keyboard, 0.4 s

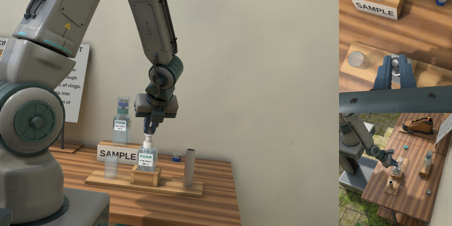R -40 222 1007, -16 78 60, 97 0 26, 11. Base. Camera 396, 1 17 99, 100 -8 0

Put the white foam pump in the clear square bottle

> f17 x11
